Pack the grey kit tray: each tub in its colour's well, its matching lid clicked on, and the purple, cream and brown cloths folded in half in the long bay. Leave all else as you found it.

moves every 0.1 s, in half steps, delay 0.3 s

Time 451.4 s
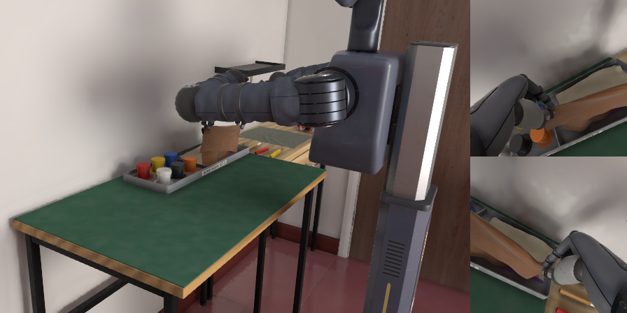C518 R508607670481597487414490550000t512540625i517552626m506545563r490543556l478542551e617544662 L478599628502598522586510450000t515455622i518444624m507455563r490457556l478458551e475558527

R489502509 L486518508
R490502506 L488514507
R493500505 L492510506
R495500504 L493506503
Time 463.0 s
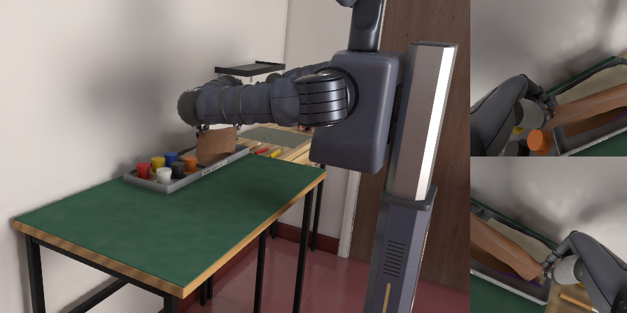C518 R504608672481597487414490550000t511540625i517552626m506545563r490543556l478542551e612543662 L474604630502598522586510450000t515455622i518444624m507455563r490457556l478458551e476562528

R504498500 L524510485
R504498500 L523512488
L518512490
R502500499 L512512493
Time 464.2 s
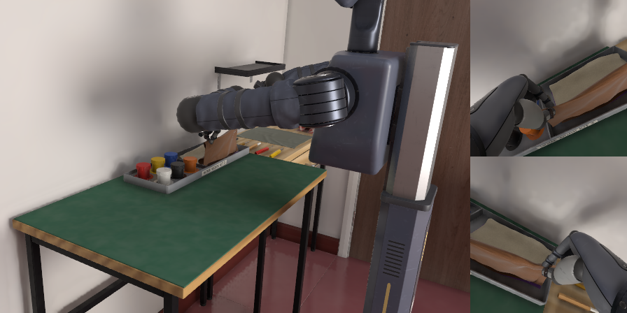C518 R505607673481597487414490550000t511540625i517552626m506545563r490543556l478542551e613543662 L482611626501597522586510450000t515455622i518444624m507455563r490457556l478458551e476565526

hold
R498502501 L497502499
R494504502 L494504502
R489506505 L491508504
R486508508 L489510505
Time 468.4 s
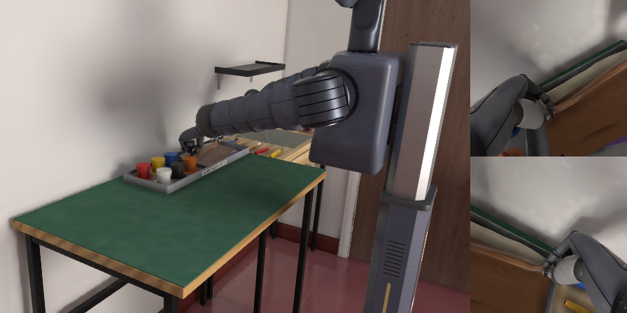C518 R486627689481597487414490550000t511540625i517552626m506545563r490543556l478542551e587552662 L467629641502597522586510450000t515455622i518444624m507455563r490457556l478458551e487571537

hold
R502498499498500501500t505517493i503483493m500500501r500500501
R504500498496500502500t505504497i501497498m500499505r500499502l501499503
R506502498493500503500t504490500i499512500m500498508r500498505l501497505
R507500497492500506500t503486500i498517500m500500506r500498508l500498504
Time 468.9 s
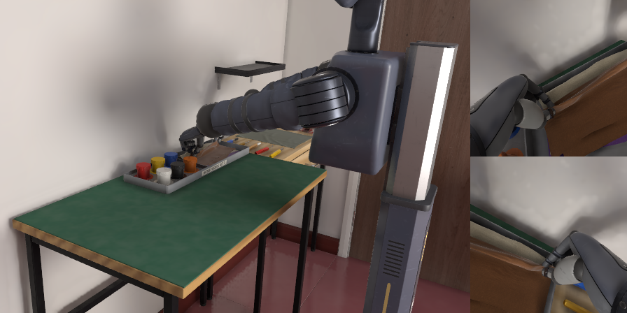C518 R486627689481597487414490550000t511540625i517552626m506545563r490543556l478542551e587552662 L467629641502597522586510450000t515455622i518444624m507455563r490457556l478458551e487571537

R508502494490498506500t502485500i498518500m500500503
R507500495490498506500t500492500i499509500m500500502r500500504l500500502e519528499
R507502495493498505500i500502500m500500502e520542496
R506500498494500502500m500500502r500500501l501500502e521548493
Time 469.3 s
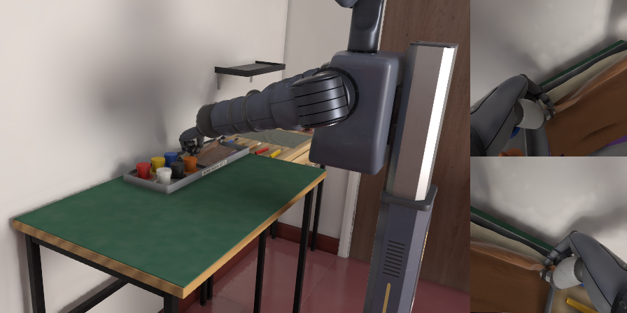C518 R488627689479596483414490550005t515532624i516561625m506543570r490540562l479539556e589553662 L467629641502597522586510450000t515455622i518444624m507455563r490457556l478458551e487571537

R504500500496500502500t500501500m500500502e518552490
Rm500500502l500500502e512534493
hold
R499498498l500500501
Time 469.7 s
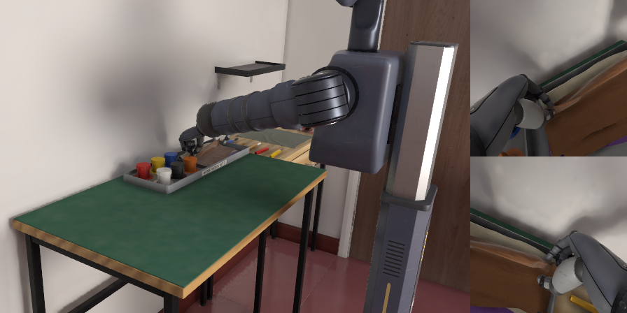C518 R489627688476594477414490550018t515524624i515570625m506544572r490540566l478539558e593561662 L467629641501597522586510450000t515455622i518444624m507455563r490457556l478458551e487571537

hold
hold
R500498500503502501500t500504500i500496500
R497498499504502500500t500505500i500495500
R497496497509502501500t500505500i500495500
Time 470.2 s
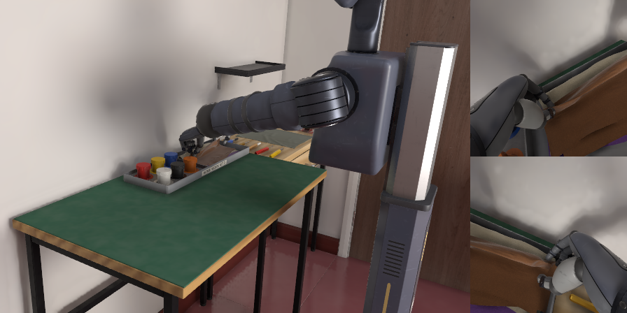C518 R489627688476594476414490550017t515525624i515570625m506543574r490540566l478539559e595565661 L467629641502597522586510450000t515455622i518444624m507455563r490457556l478458551e487571537

R497494497513500501500t500504500i500495500
R497494497513502501500t500504500i500495500
R495496498513502501500t500504500i500494500
R495496498511502500500t500504500i501494500
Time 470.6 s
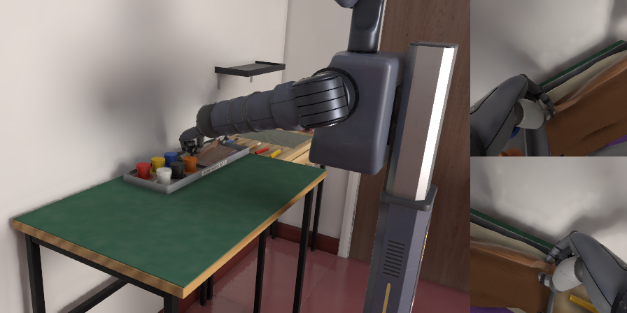C518 R489627688475595480414488550010t515529624i515565626m506543574r490540566l478539559e595565661 L467629641502597522586510450000t515455622i518444624m507455563r490457556l478458551e487571537

R497498497508500499500t500504500i501494500
R499498498504500500500t500504500i501494500
Rt500504500i501494500
Rt500505500i501494499
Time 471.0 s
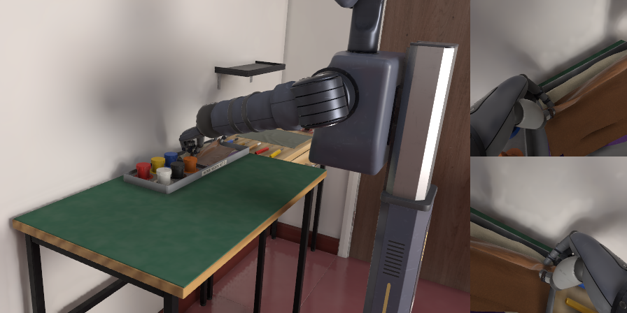C518 R488626688475596490415483550001t515534624i516557626m506544574r490540566l478539559e596563661 L467629641502597522586510450000t515455622i518444624m507455563r490457556l478458551e487571537

Rt500505500i501494498
Rt500507499
Rt501508497i501492497
Rt502518493i503481493m500500497r500501498l501500498
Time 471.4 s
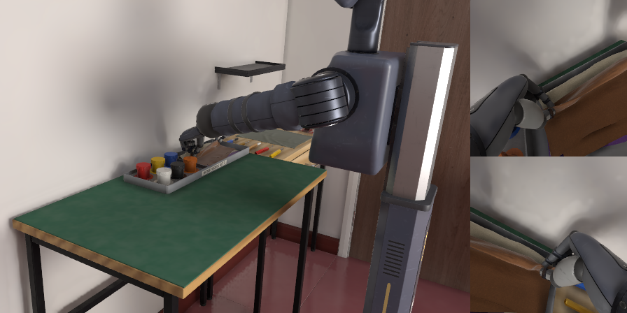C518 R488626688474596492415482549000t515537625i517553626m506544574r490540566l478539559e596563661 L467629641502597522586510450000t515455622i518444624m507455563r490457556l478458551e487571537

Rt503527487i505471486r500500497
Rt504531486i506470485m500500497r500500497l501500497
Ri506471485m500500497r500500497
Rm500500497r500500497l501501498
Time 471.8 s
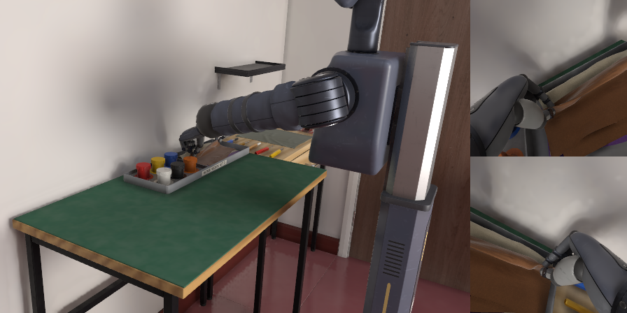C518 R488626688474596492415482549000t515538625i516552626m506544574r490540565l478539559e596563661 L467629641502597522586510450000t515455622i518444624m507455563r490457556l478458551e487571537

Rm500500497r500500497l501501498
Rm500500497r500500497l500500498
Rm500500497l500500498
R500498500m500500497r500501497l500500498
R502496499m500500497l500501498
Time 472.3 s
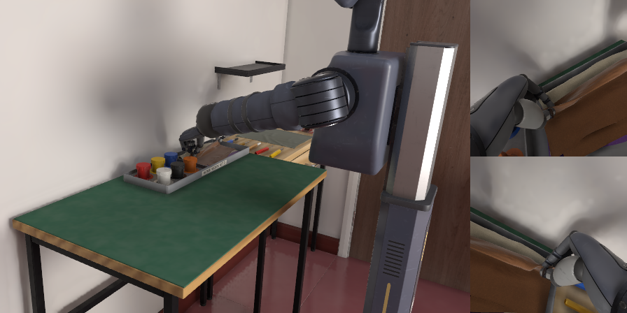C518 R488626688474596492415482549000t515537625i517551625m506544568r490540560l479540555e596563661 L467629641502597522586510450000t515455622i518444624m507455563r490457556l478458551e487571537

R503492497499500498500m500501498
R503488497r500501499l500501499
R503486497499500498500m500501499l500501499
R505484496499500498500r500501499
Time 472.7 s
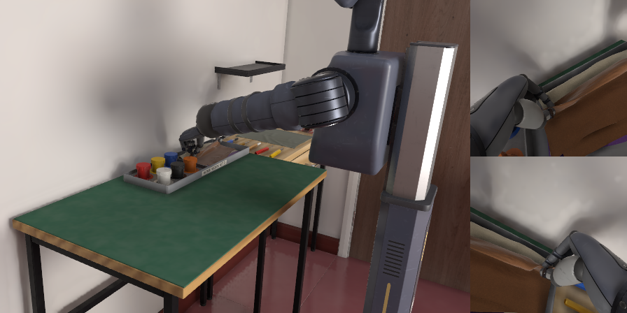C518 R488626688475596491415482549000t515537625i517551625m506544564r490541557l478541552e596563661 L467629641502597522586510450000t515455622i518444624m507455563r490457556l478458551e487571537

R505484496r499501499
R506486498499500498500r499501499
R504488498
R501490497497500499500r500501500
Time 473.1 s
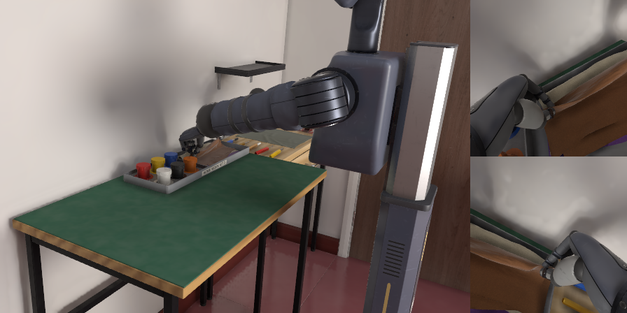C518 R489622687476597491415483550000t515537625i517551626m506545563r490542556l478542551e597561662 L467629641502597522586510450000t515455622i518444624m507455563r490457556l478458551e487571537

hold
hold
hold
hold
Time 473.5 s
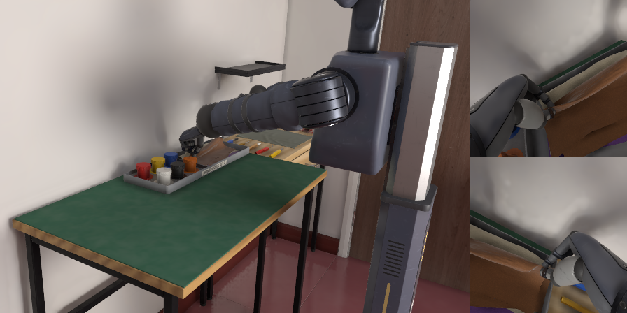C518 R489620686477597490415485550000t515537625i517551626m506545563r490543556l478542551e598561662 L467629641502597522586510450000t515455622i518444624m507455563r490457556l478458551e487571537

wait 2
R500502500
R500504500
R498508501503500501500
R496510502
R497514503501500502500
R497514503
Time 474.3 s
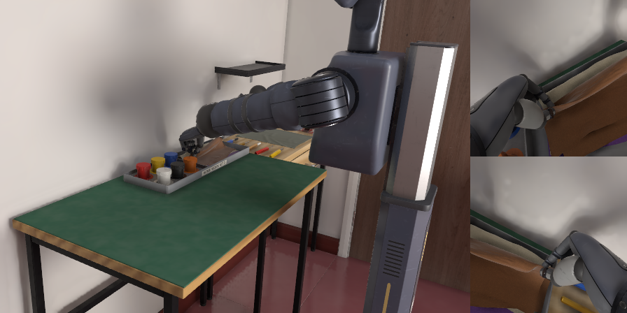C518 R489621686477597490415485550000t515537625i517551626m506545563r490543556l478542551e598561662 L467629641502597522586510450000t515455622i518444624m507455563r490457556l478458551e487571537

R497514503501500502500
R497512503
R499508503501500502500
R498506501
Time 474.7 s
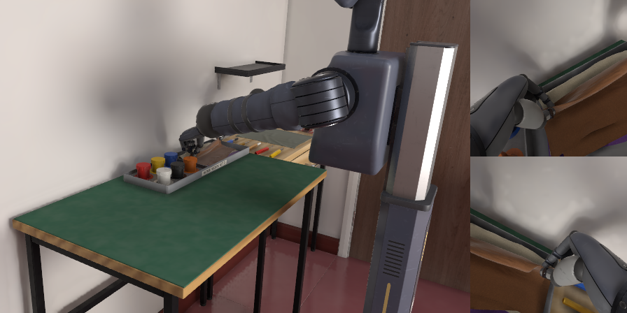C518 R488624687475596491415483549000t515537625i517551626m506545563r490543556l478542551e596562661 L467629641502597522586510450000t515455622i518444624m507455563r490457556l478458551e487571537

hold
hold
hold
hold
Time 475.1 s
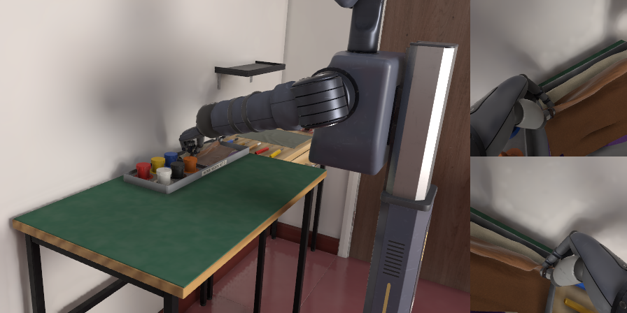C518 R488626688475596491415482549000t515537625i517551626m506545563r490543556l478542551e596563661 L467629641502597522586510450000t515455622i518444624m507455563r490457556l478458551e487571537

Rt503526489i504477489m500500501r500500501l500500501
Rt501509495i501495496m500499505r500499502
Rt501493499i499512500m500500508r500496506l501497505
Rt500488500i498516500m500500506r500498505l501498505
Rt500486501i498517500r500499504
Rt500493500i499507500m500500502r500500502l500500502
Rm500500502r500500502l500500502
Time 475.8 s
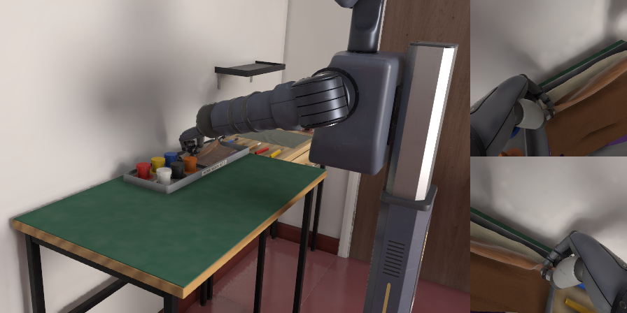C518 R488626688475596491415482549000t515536624i516557625m506544569r490540560l478540554e596563661 L467629641502597522586510450000t515455622i518444624m507455563r490457556l478458551e487571537

Rt500501500r500500502
Ri500499500m500500502r500500502l500500502
Rr500500502
Rm500499501l501500501
Rm500499501
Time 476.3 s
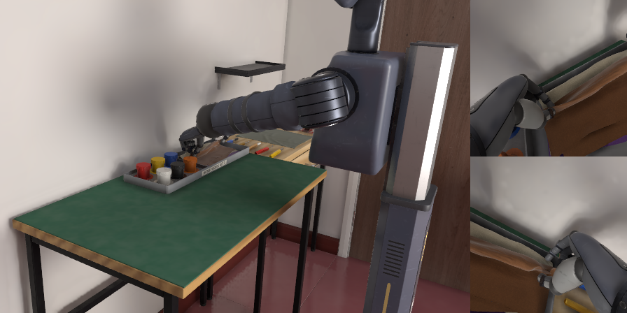C518 R488626688475596491415482549015t515526624i515568625m507544573r490540565l478540558e596563661 L467629641502597522586510450000t515455622i518444624m507455563r490457556l478458551e487571537

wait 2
R503500501t500505500i500496500
R505500502
R509498505t500504500i500495500
R509498505t500504500i500495500
R507500506t500504500i501495500
R506500504t500504500i501495500
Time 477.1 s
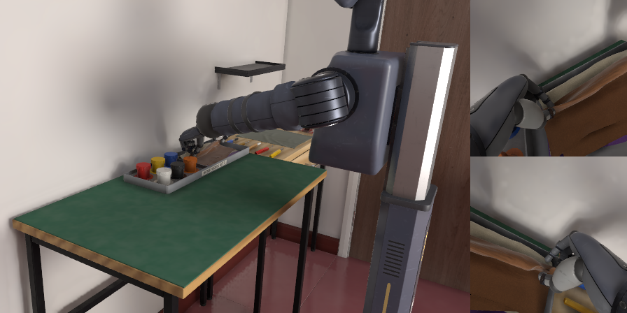C518 R489626688475596491415482549008t515531624i515564625m507543574r490540566l479540559e597563661 L467629641502597522586510450000t515455622i518444624m507455563r490457556l478458551e487571537

Rt500504500i501495500
Rt500504500i500495500
Rt500504500i500495500
Rt500504500i501495500
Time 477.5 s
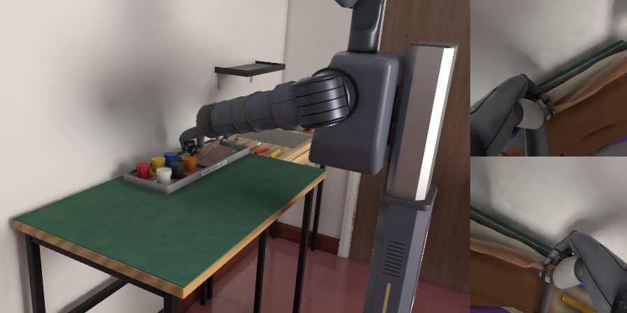C518 R490626689475596491415482549001t515535624i516558626m507543574r490540566l479540559e598563661 L467629641502597522586510450000t515455622i518444624m507455563r490457556l478458551e487571537

Rt500504500i501495499
Rt500505500i501494498
Rt500507499i501494498
Rt500507498
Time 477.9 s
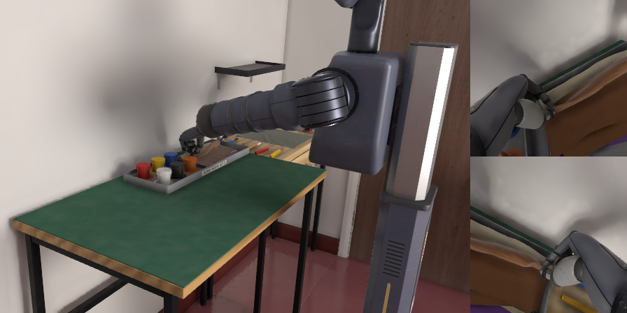C518 R490626689475596491415482549000t515539625i516554626m507543574r490540566l479540559e598563661 L467629641502597522586510450000t515455622i518444624m507455563r490457556l478458551e487571537

Rt502517493i503483493m500500498r500500498l500500498
Rt503527487i505473487m500500497r500500497
Rt503530485i504470484m500500497r500500497l501500497
Ri503471485m500500497r500500497
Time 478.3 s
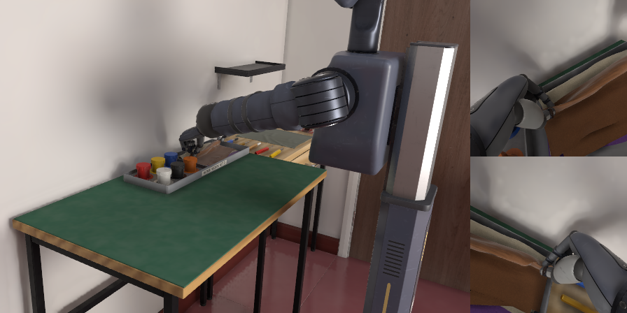C518 R490626689475596491415482549000t515540625i517554626m507543574r490540566l479540559e598563661 L467629641502597522586510450000t515455622i518444624m507455563r490457556l478458551e487571537

Rm500500497r500500497l501500498
Rm500500497r500500497l500500498
Rm500500497r500500497l500500498
Rm500500497r500501497l500500498
